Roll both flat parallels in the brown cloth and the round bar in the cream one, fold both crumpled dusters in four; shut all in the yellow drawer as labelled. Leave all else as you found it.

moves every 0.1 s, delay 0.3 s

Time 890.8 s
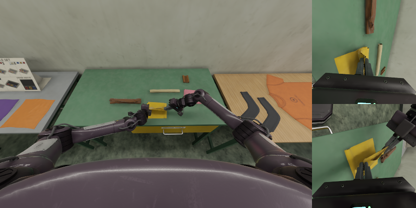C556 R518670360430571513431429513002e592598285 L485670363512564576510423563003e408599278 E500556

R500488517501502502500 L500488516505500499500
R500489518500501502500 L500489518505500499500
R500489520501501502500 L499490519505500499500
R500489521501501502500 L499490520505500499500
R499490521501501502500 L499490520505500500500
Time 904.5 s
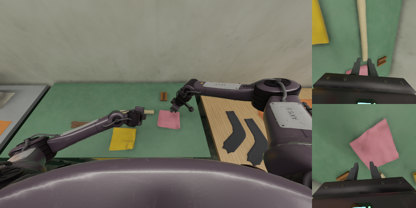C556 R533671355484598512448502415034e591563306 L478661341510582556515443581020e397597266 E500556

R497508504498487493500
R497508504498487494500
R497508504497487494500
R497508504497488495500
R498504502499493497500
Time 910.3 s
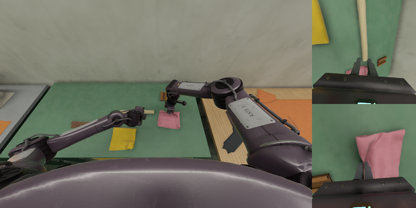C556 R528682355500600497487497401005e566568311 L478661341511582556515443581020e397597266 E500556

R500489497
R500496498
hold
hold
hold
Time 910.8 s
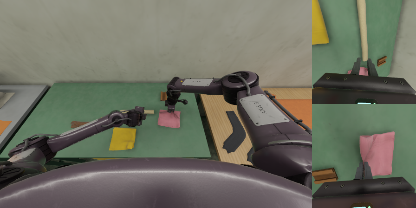C556 R528677355500600500487499401004e571563312 L478661341511582556515443581020e397597266 E500556

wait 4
R502500499
hold
hold
R500499498
R500498498
R500493496 L501501496501501500500
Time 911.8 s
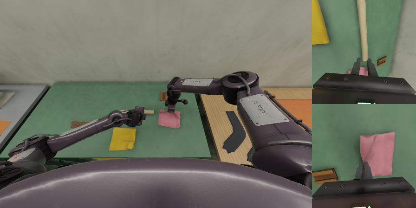C556 R529677355500600499487499401004e571563312 L478661341511582556515443581020e397597266 E500556

R500489493 L502502493503502499500
R500487492 L502501492504502499500
R500487492 L502501492504501499500
R501487492 L501501492503501500500
R501486492 L501501492503502500500
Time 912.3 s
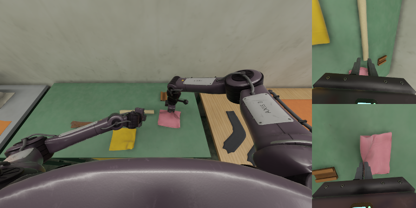C556 R528673353500600500487500401004e574561312 L479662339512580559516440578020e395595265 E500556

R501486492e503490501 L501501493503502499500
R500487492501500500500 L501501493503502499500
R500487492 L501500493503502499500
R501486492 L501500493503501499503
R501486493 L501500494504501500500
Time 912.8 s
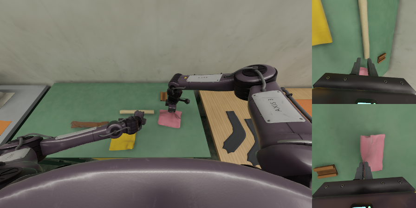C556 R528666349500600500487500401004e579556311 L479663335515576563518436574020e392593265 E500556

R501486492 L501499494504501500505
R501486492500499500500 L501498495503501499500
R501486493 L500499495503502499503
R501486492 L500499495503502499500
R501485492 L500499494503501499500
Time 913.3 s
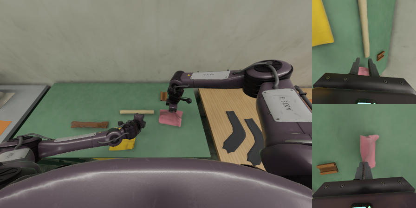C556 R528659345500600501488501401004e583552310 L479663332518572567518431570025e391592265 E500556

R502486492500499500500 L499499495503501499500
R502486492 L499499495503501499505
R501485493500499500500 L499498495503501499500
R502485492499499500500 L499498495503501500500
R502485492499499500500e502490499 L499498496503501500500
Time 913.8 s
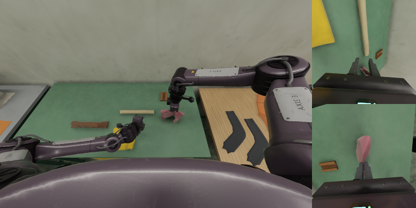C556 R529651342500600501489501401004e587548309 L479662330521568570519427565033e390591264 E500556

R502486493500499500500 L499498496503501499500
R501492495
R501497498 L500500498501500500503
hold
hold
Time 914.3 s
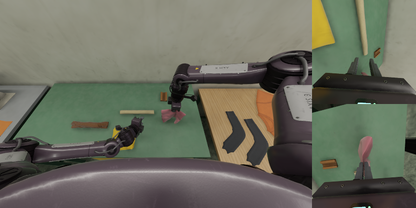C556 R530645339500600500491500400004e589544308 L478663329523564573519423561033e389591263 E500556

hold
hold
hold
hold
hold
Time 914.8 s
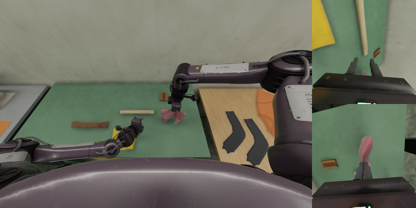C556 R530645339500600500491500400004e589544308 L478663329523564573519423561036e389591263 E500556

L502500499
hold
hold
hold
hold
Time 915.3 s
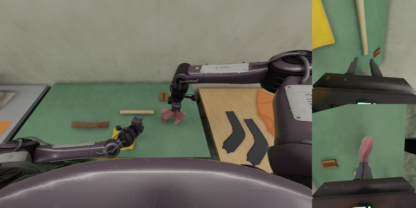C556 R530645339500600500491500400004e589544308 L478663329523564573519423561036e390591263 E500556

hold
hold
hold
hold
hold
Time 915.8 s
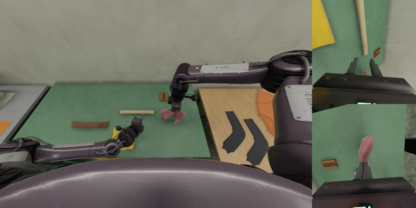C556 R530645339500600500491500400004e589544308 L478663329523564573519423561036e390591263 E500556

hold
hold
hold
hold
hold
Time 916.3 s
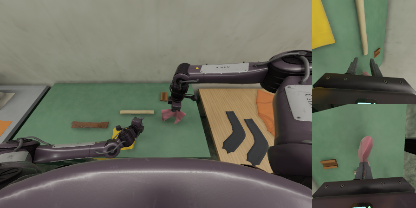C556 R530645339500600500491500400004e589544308 L478663329523564573519423561036e390591263 E500556

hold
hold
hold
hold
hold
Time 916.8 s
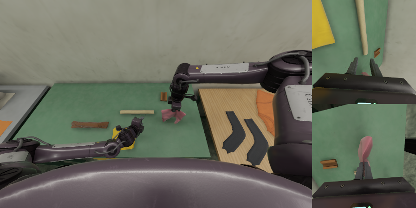C556 R530645339500600500491500400004e589544308 L478663329523564573519423561036e390591263 E500556

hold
B498500500
B493500500
B485499500
L500498496500500500500 B476498501
B467498501
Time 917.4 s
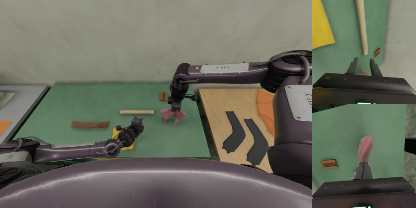C556 R530645339500600500491500400004e589544307 L478663329523564573519423561036e390591261 E500556

L501498495 B459498500
B453497500
B447496501
L501500500 B443496501
B439496501
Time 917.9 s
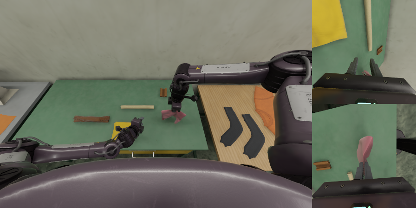C556 R530645338500600500491500400004e590544307 L478663328523564573519424562036e390591262 E500556

B435496501
B433495501
B432495501
B432496501
B433496501
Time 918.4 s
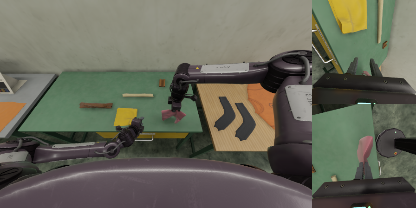C556 R530645338500600500491500400004e590544303 L478663329523564573519424562036e390591258 E500556

B435495501
B439496501
B444497500
B449497500
B454496501
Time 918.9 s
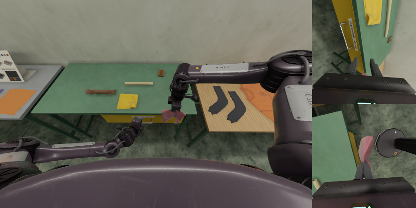C556 R530645339500600500491500400004e590544305 L478663329523564573519423561036e390591260 E500556

B461497501
B470498500
B478499500
B486499500
B494499500
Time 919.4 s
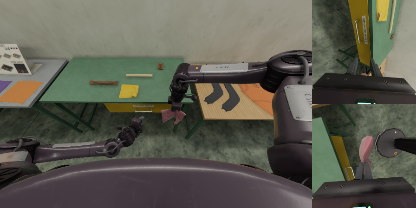C556 R530645340500600500491500400004e589544310 L478663330523564573519423561036e389591264 E500556

hold
hold
hold
hold
R500498496
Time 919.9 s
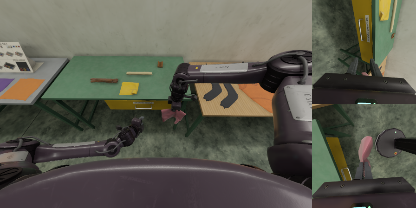C556 R530645339500600500491500400004e589544308 L478663329523564573519424562036e390591263 E500556

hold
hold
hold
hold
hold
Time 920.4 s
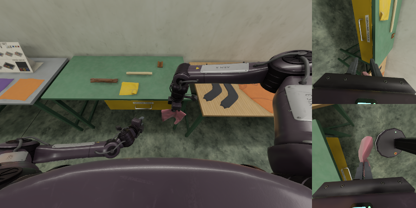C556 R530645339500600500491500400004e589544308 L478663329523564573519423561036e390591263 E500556

hold
hold
R501497499 L500500498
R501498499 L500502498
Re499503500 L500504499e500505501
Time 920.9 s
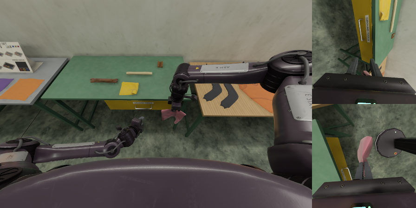C556 R530645339500600500491500400004e589544308 L478663329523564573519423561036e390591263 E500556

Re500505500 L501507499e500509501
R500499499e500506500 L501509499e500511501
Re500506500 L501511499e500512501
Re501507499 L501513498e500514501
Re501509499 L500515498e500516500
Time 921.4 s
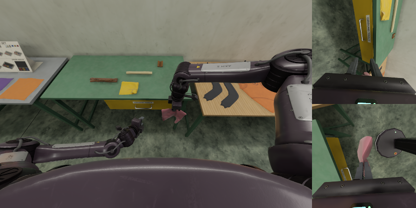C556 R530642339500600500491500400004e590543307 L478663329523564573519424561036e390592263 E500556

Re501510499 L500517499e500518500
Re501510498 L500518499e500519501
Re501510498 L501519499e500520501
Re500511498 L501520499e501520501
Re500511498 L501520499e501520501
